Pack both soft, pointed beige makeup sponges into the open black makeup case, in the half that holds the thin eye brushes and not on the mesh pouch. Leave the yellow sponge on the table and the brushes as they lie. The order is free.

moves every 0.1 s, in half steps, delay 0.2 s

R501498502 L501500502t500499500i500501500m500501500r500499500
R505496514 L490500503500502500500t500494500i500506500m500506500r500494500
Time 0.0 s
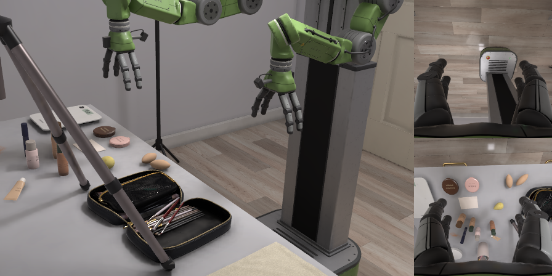C524 R431617620500600500559500420126t518426647i518574647m482574647r482426647e491570666 L546633586500600500440500580126t518574647i518426647m482426647r482574647e607589630

R511492532 L470500502501506502500t500488500i500512500m500512500r500488500
R517490554 L444498501503510500500t500489500i500512500m500512500r500488500
R521486574e514510522 L424500500506516501500t500491500i500511500m500511500r500489500e442492460
R524486579 L408500502507522503500t500494500i500511500m500511500r500489500
R522486575 L399500503506526505500t500495500i500511500m500511500r500489500
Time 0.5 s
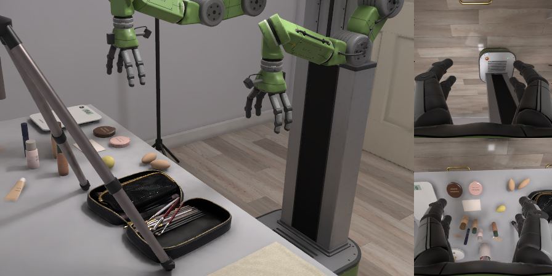C524 R434615630500600500559500420126t518426647i518574647m482574647r482426647e495573672 L535634586500600502446498584105t518561647i518440647m482440647r482560647e599589624

R520492562 L398500502506528505500t500495500i500511500m500511500r500489500
R514490547 L397498500508530504500t500493500i500510500m500510500r500490500
R510494527 L397500500508532504500t500492500i500504500m500504500r500496500
R505498511 L395500501509532506500t500491500i500504500m500504500r500496500
R502500503 L394500500509532506500t500501500i500502500m500502500r500498500
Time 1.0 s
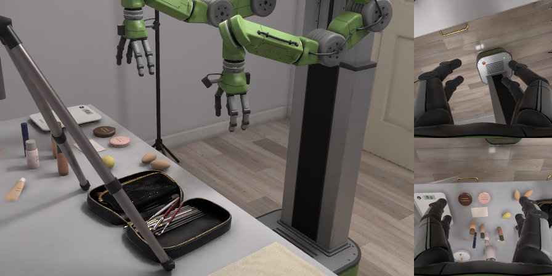C524 R438612643500600499559500420126t518426647i518574647m482574647r482426647e501574681 L508634587501600509469491595080t518551647i518455647m482455647r482545647e577586614

L396498499509532506500t500496500i500514499m500514499r500486499
L397498500507530507500t500500499i500501500m500501500r500499500
Re503480500 L398500502507528507500t500495500e448486483
L401500502506526505500t500497500e404458473
L406500499507522503500e404442473
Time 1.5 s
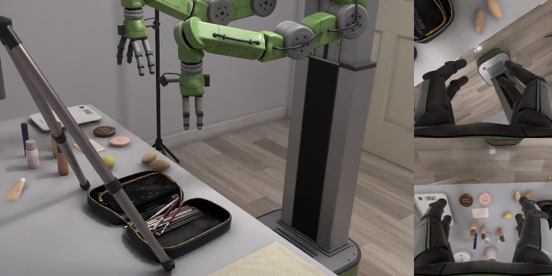C524 R438613644500600500559500420126t518426647i518574647m482574647r482426647e502573681 L481635588501599517497483599070t518546647i518460647m482460647r482540647e552579606

L420496498505518504500
L441500500503512505500
L463496500
hold
hold
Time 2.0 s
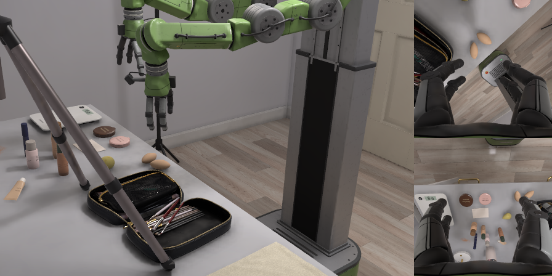C524 R438613644500600500559500420126t518426647i518574647m482574647r482426647e502572681 L462635588504598521511479597070t518543647i518457647m482457647r482543647e533566601

hold
hold
hold
hold
R503498500
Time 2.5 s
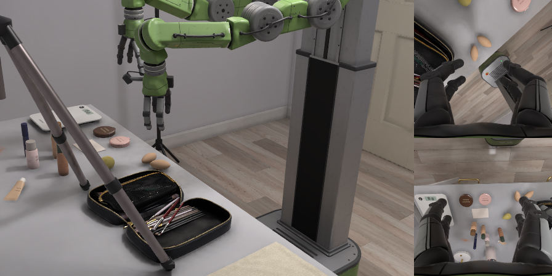C524 R438613644500600500559500420126t518426647i518574647m482574647r482426647e502572681 L461635588503598521511479597070t518543647i518457647m482457647r482543647e533567601

L506498501
hold
hold
hold
R503500500 L503500500
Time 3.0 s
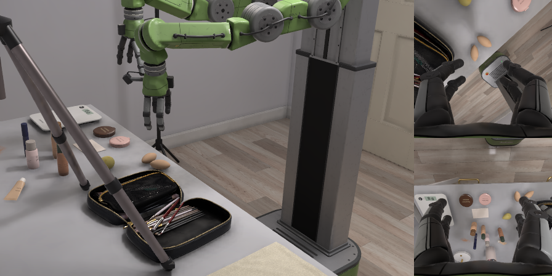C524 R438612644500600500559500420126t518426647i518574647m482574647r482426647e502572681 L462635588502598521511479597070t518543647i518457647m482457647r482543647e533567601

R503508500 L503508500e496508498
R503522500e499522498 L503522500e497524500
R503538500e499538498 L504538499e497540500
R503550500e499548498 L503550500e496548498
R503558500e499556498 L503558500e496552498
R503556500e499556498 L503556500e496548498
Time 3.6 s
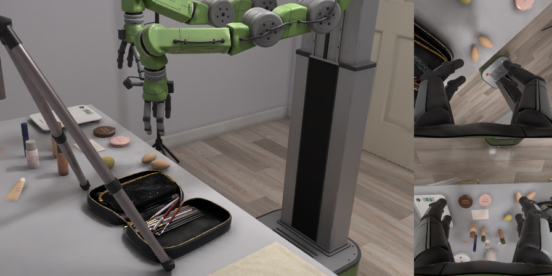C524 R438619644500600500559500420126t518426647i518574647m482574647r482426647e502579681 L462641588503598521511479597070t518543647i518457647m482457647r482543647e533575601

R503548500e496550498 L503548500e497546500
R503544500e496548498 L503544500e497544500
R503544500e498548497 L504544499e497544500
R503540500e496542498 L504538499e499542498
R503524500e496530498 L503524500e499534498
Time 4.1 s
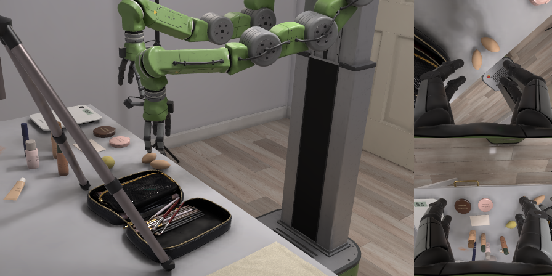C524 R438633644500600500559500420126t518426647i518574647m482574647r482426647e502593681 L462655588503598521511479597070t518543647i518457647m482457647r482543647e533587601

R503508500
hold
hold
hold
hold
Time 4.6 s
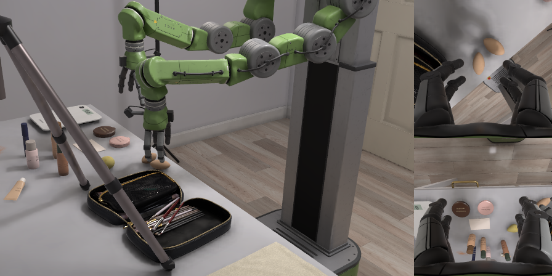C524 R438637644500600500559500420126t518426647i518574647m482574647r482426647e502596681 L462660588502598521511479597070t518543647i518457647m482457647r482543647e533592601

L504518499t500496500i500504500m500504500r500496500
L506538498t500491500i500509500m500509500r500491500
L508546497t500488500i500512500m500512500r500488500
L506542498t500488500i500512500m500512500r500488500
L506532498t500488500i500512500m500512500r500488500
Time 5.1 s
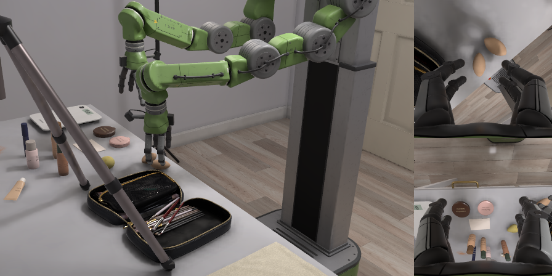C524 R438637644500600500559500420126t518426647i518574647m482574647r482426647e502596681 L462665588503598521511479597059t518537647i518463647m482463647r482537647e533593600

L504520499t500487500i500513500m500513500r500487500
Lt500487500i500513500m500513500r500487500
Lt500498499i500503499m500503499r500497499
L503498500t500494498i500508497m500508497r500492497
Lt500496500i500505500m500505500r500495500
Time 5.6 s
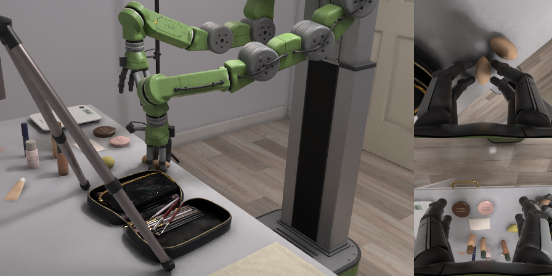C524 R438637644500600500559500420126t518426647i518574647m482574647r482426647e502596681 L462671588503598521511479597021t518518647i518481647m482481647r482519647e533595600

Lt500496499i500505499m500505499r500495499
L503496500t500496499i500506499m500505499r500494499
L503484500t500495499i500507498m500507498r500493498
L504468499t500496499
L505452497
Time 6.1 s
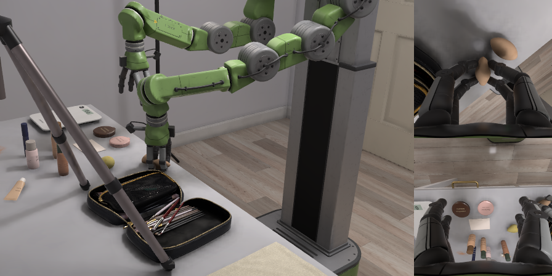C524 R438637644500600500559500420126t518426647i518574647m482574647r482426647e502596681 L462670588502598521511479597013t518514646i518485646m482486646r482514646e533595600

L506442491t500496499i500505499m500505499r500495499
L506442488
L508454487i500505498
L506472491i500505498
Lt500498499i500504499m500503499r500497499
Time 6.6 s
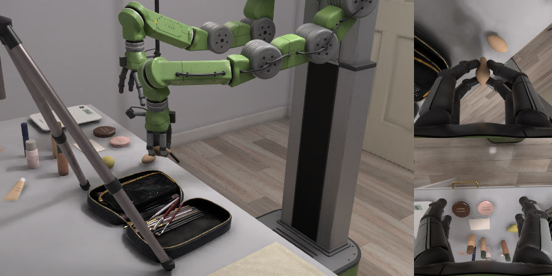C524 R438637644500600500559500420126t518426647i518574647m482574647r482426647e502596681 L463657585502598521511479597010t518512646i518487646m482487646r482513646e534592600

Li500502500m500502500r500498500
Lt500499500i500501500m500501500r500499500
hold
Lt500499500r500499499
hold
L503496500i500502499m500501499
hold
Lr500498500
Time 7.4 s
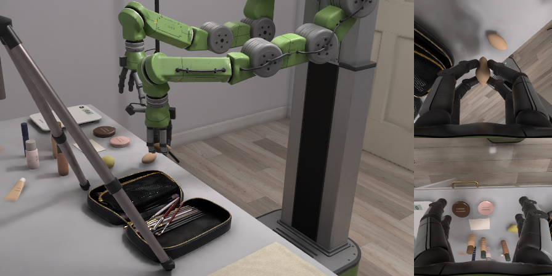C524 R438637644500600500559500420126t518426647i518574647m482574647r482426647e502596681 L463656585503598521511479597012t518514647i518486647m482486647r482514646e534591599

Li500502500m500502500
Lt500499500
L507494490501494502500
L514486468500482503500i500502499
L517482448500470503500
L520482442501464504500
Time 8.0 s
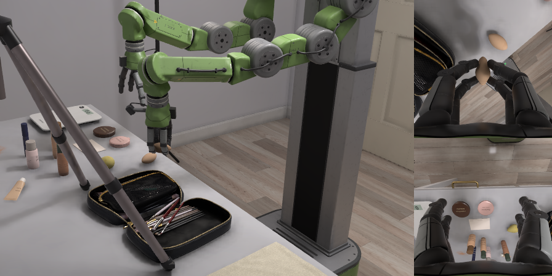C524 R438637644501600500559500420126t518426647i518574647m482574647r482426647e502596681 L464655582500598521505479598013t518514647i518485647m482485647r482515647e536592598

L520486442501462504500
L519490447502460503500
L517492448502460503500
L517494451500460503500
L515496452500462503500
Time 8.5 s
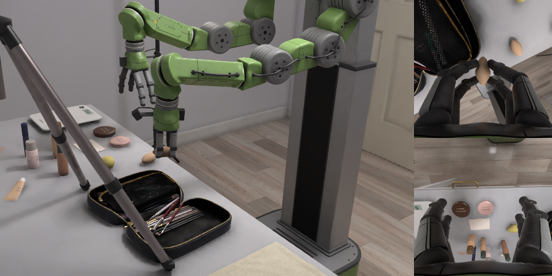C524 R438637644500600500559500420126t518426647i518574647m482574647r482426647e502596681 L468652567490597521473477594014t518514647i518485647m482485647r482515647e542595592

L515496455501462504500
L515496455501460504500
L516498457500460503500
L515500460500462503500
L514500461501462504500
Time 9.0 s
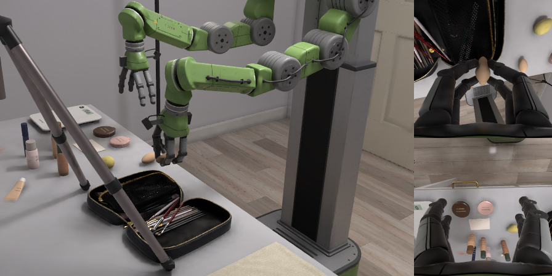C524 R438637644500600500559500420126t518426647i518574647m482574647r482426647e502596681 L471651555481597516442476578014t518514647i518485647m482485647r482515647e547599588

L512500459499460506500
L514498461499460506500
L514498461500462503500
L514498461500462503500
L512498459501460504500
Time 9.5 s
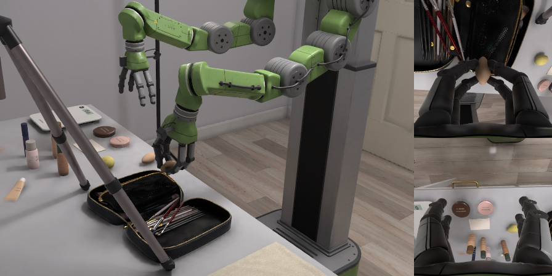C524 R438637644500600500559500420126t518426647i518574647m482574647r482426647e502596681 L473651544473596508420473553014t518514647i518485647m482485647r482515647e551602586

L514500461501460504500
L514498461501460504500
L514498461500462503500
L512498459500462503500
L512498459501460504500
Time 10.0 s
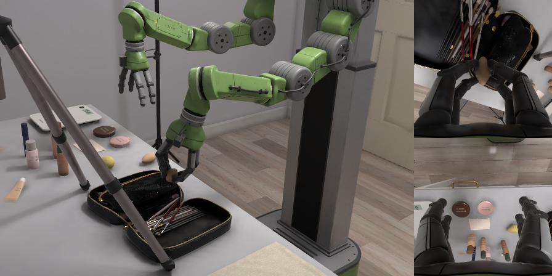C524 R438637644500600500559500420126t518426647i518574647m482574647r482426647e502596681 L476651533469595498407470521014t518514647i518485647m482485647r482515647e553604584

L512498459501460504500
L512498459500462503500
L514498458500462503500
L515500455499460506500
L515500452499460506500
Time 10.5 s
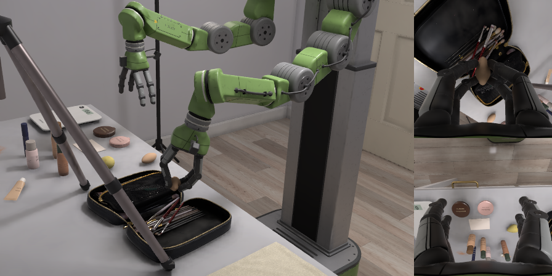C524 R438637644500600500559500420126t518426647i518574647m482574647r482426647e502596681 L479651521469594488406467488014t518514647i518485647m482485647r482515647e554604582

L515504452500460503500
L515506450500460503500
L514512448501462504500
L515526450501464504500
L513542453500466503500
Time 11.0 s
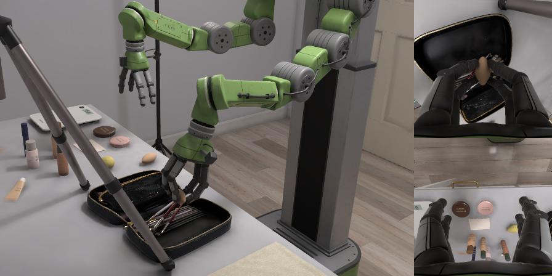C524 R438637644500600500559500420126t518426647i518574647m482574647r482426647e502596681 L482653507471593477418464455014t518514647i518485647m482485647r482515647e554601577

L512554465498474501500
L506558481
L504552495498496501500
L503538500
L502524503
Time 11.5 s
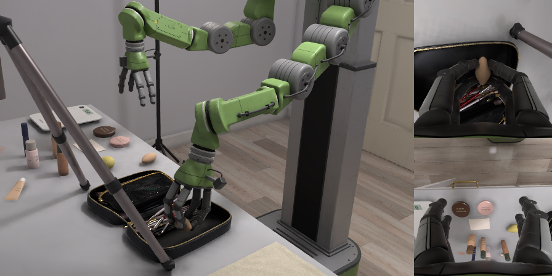C524 R438637644500600500559500420126t518426647i518574647m482574647r482426647e502596681 L484667499475593473428463441014t518514647i518485647m482485647r482515647e552599573

hold
hold
hold
hold
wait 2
L500496503
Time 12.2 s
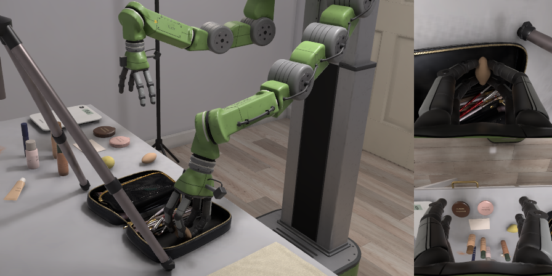C524 R438637644500600500559500420126t518426647i518574647m482574647r482426647e502596681 L484670499475593472428463441014t518514647i518485647m482485647r482515647e552599573

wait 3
Lt500501500i500499500m500499500r500501500
L504492502t500512501i500489501m500488501r500512501
L502474503t500524500i500477500m500476500r500524500
L502452506t500525499i500475499m500475499r500525499
L499432516500504500500i500482499
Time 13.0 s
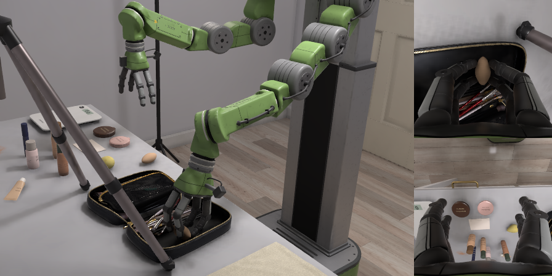C524 R438637644500600500559500420126t518426647i518574647m482574647r482426647e502596681 L484668499475593472428463441035t518526648i518475648m482475648r482525648e552599573

L493422532500510497500
L483432559501520494500
L475456585501528492500t500501500
L468478599502534489500
L468492599502536489500
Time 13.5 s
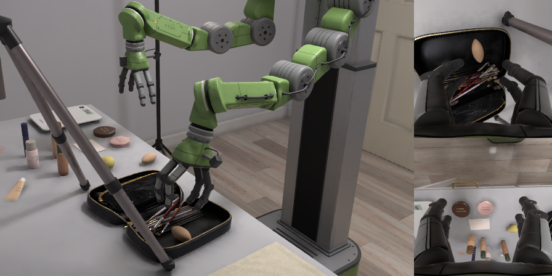C524 R438637644500600500559500420126t518426647i518574647m482574647r482426647e502596681 L481652510474593475420465451069t518543647i518457647m482457647r482542647e553602579

L470498595502536489500
L472500591502536489500
R503498500 L473498586502536489500
L475500582502536489500
L477498581501536492500
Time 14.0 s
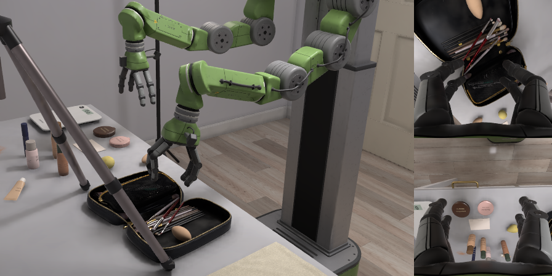C524 R438637644500600500559500420126t518426647i518574647m482574647r482426647e502596681 L473651535477596484406474479070t518543647i518457647m482457647r482543647e550604589

L477498581501536492500
L476498579502536489500
L474498580502536489500
L475498582501536492500
L475498582501536492500
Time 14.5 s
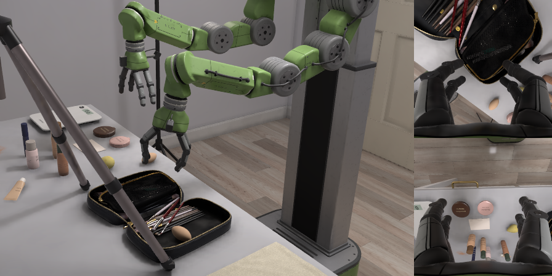C524 R438637644500600500559500420126t518426647i518574647m482574647r482426647e502596681 L466651556482598491402483511070t518543647i518457647m482457647r482543647e546603596

L475500585502536489500
L474500587502536489500
L472508591500536490500
L472514594501534492500
L472522591501532492500
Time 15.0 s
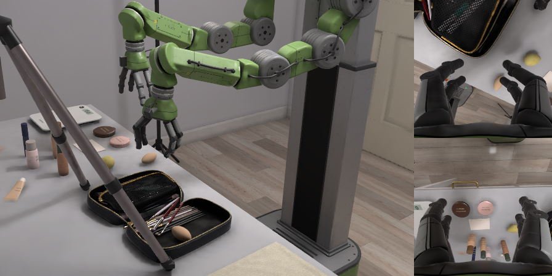C524 R438637644500600500559500420126t518426647i518574647m482574647r482426647e502596681 L459652578489599496410491542070t518543647i518457647m482457647r482543647e539600605

L475526582503528493500
L481530566501522494500
L488526545500514497500
L496514525
hold
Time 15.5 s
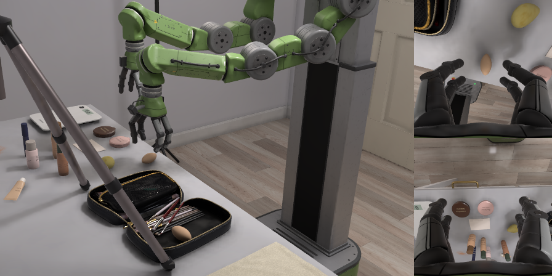C524 R438637644500600500559500420126t518426647i518574647m482574647r482426647e502596681 L453659598495600499421497561070t518543647i518457647m482457647r482543647e533597612

hold
hold
hold
hold
L503498498
hold
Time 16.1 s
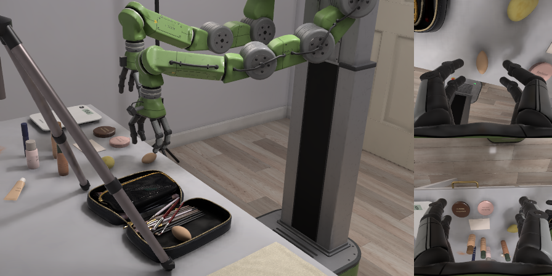C524 R438637644500600500559500420126t518426647i518574647m482574647r482426647e502596681 L453660599495600499421496561070t518543647i518457647m482457647r482543647e533597613

L503498498
hold
hold
L503518500t500497500i500503500m500503500r500497500
L503536500t500492500i500508500m500508500r500492500
L503544500t500488500i500512500m500512500r500488500
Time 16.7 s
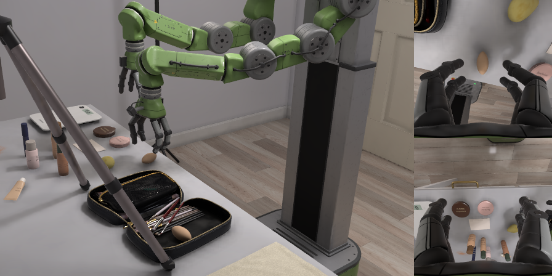C524 R438637644500600500559500420126t518426647i518574647m482574647r482426647e502596681 L453661598495600499421496561069t518542647i518457647m482458647r482542647e533597612

L502540499t500488500i500512500m500512500r500488500
L503532500t500488500i500512500m500512500r500488500
L504520499t500488500i500512500m500512500r500488500
L504508499t500487500i500512500m500512500r500488500
Lt500495500i500509500
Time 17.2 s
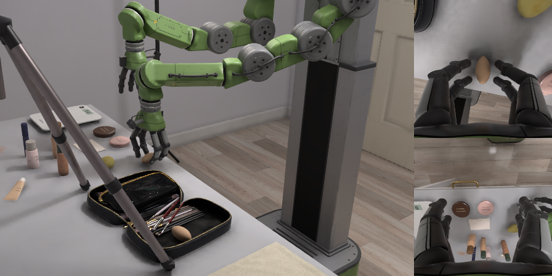C524 R438637644500600500559500420126t518426647i518574647m482574647r482426647e502596681 L453671599495600499421497561034t518524647i518474647m482475647r482525647e532599612

Lt500495498i500507498m500506498r500494498
Lt500497500i500503500m500502500r500498500
Lt500499500i500502500m500502500
L503496500t500496499i500506498m500506498r500494498
L503484500t500495498i500508497m500508497r500492497
L503470500m500507498
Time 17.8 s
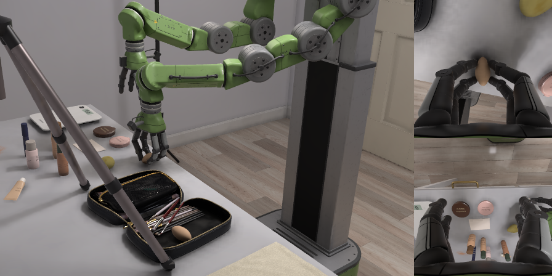C524 R438637644500600500559500420126t518426647i518574647m482574647r482426647e502596681 L453671598495600499421496561017t518516647i518483647m482483646r482517647e532599612

L505452497r500495499
L506440491i500504499
L508442487i500504499r500496499
L508454484m500504499
L507472490i500504499
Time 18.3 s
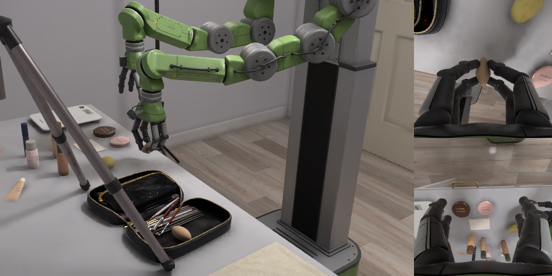C524 R438637644501600500559500420126t518426647i518574647m482574647r482426647e502596681 L454659597494600499421496561011t518514646i518487645m482487645r482514645e534598612

Lr500496499
Lt500497499
hold
L505498497500498500500i500504499
L514490478500492500500r500496499
L522482455501486502500
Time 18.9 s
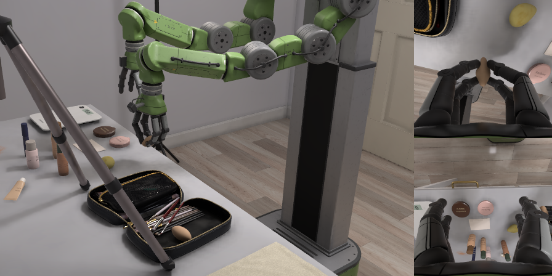C524 R438637644500600500559500420126t518426647i518574647m482574647r482426647e502596681 L454656595495600499421496561010t518513646i518487645m482487646r482514646e534597611

L533476429501476504500m500504499r500495499
L543480415501470504500
L544486410501464504500
L543492412501462504500
L539494418499462506500t500497499
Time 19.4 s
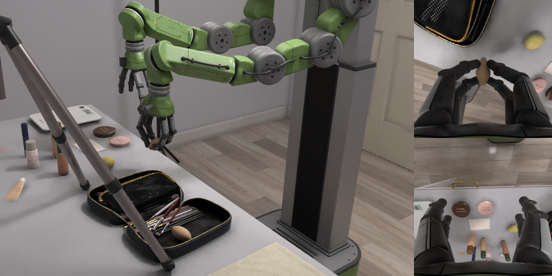C524 R438637644500600500559500420126t518426647i518574647m482574647r482426647e502596681 L462652577492600498409493542010t518513646i518488646m482487646r482513646e540599604

L539498420498462504500
L537498424500462503500m500505498
L538500426501464504500
L535498426499464506500
L536500427498462504500
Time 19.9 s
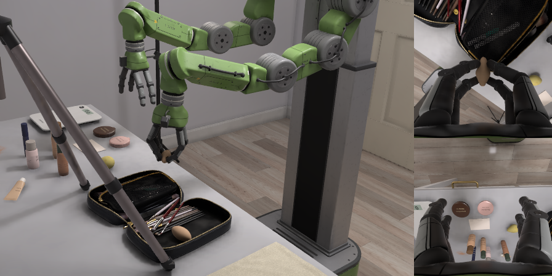C524 R438637644500600500559500420126t518426647i518574647m482574647r482426647e502596681 L471651556488599495401489509010t518513645i518488646m482487646r482513646e546602595

L534496427499462506500
L536498427499462506500
L537498424499462506500
L537498424499462506500
L539498420499462506500
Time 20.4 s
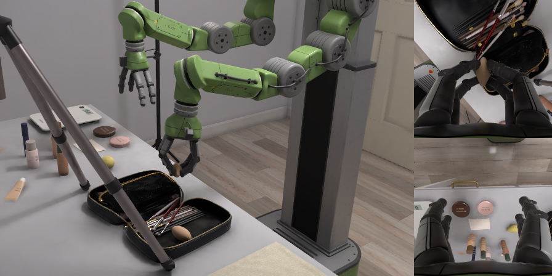C524 R438637644500600500559500420126t518426647i518574647m482574647r482426647e502596681 L480651537486599491404484475010t518513645i518488646m482487645r482513646e550602588

L541502416499464506500
L540510412499464506500
L542522411500464503500
L536542427500470503500
L527556449498480504500
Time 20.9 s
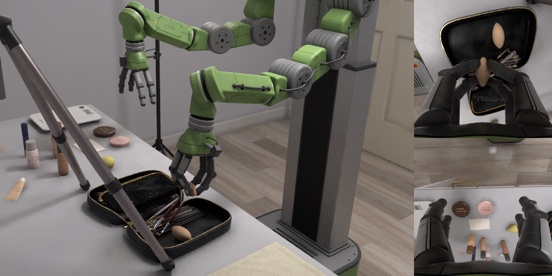C524 R438637644500600500559500420126t518426647i518574647m482574647r482426647e502596681 L489654514486598486419481445009t518513645i518488646m482487645r482513646e552599577

L516562474497490502500
L506556491498496501500
L501544502
L502530503
L501514502
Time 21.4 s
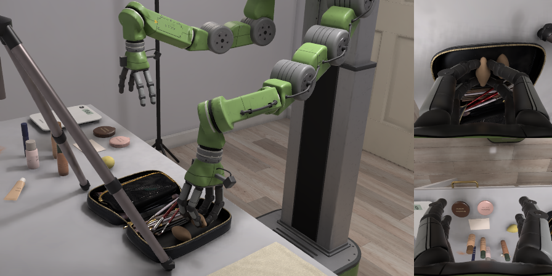C524 R438637644500600500559500420126t518426647i518574647m482574647r482426647e502596681 L493668506486598485425480437009t518513645i518488646m482487645r482513646e553599573

hold
hold
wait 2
L501498504
hold
L501498504
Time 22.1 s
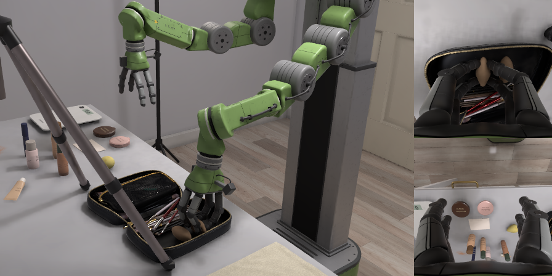C524 R438637644500600500559500420126t518426647i518574647m482574647r482426647e502596681 L493670506486598485425480437009t518513645i518488646m482487645r482513646e553600573

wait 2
L502498503
Lm500504499
L502496503t500506501i500495501m500495501r500505500
L502492503t500521502i500479502m500479502r500520501
L502476503t500530501i500469501m500470501r500530501
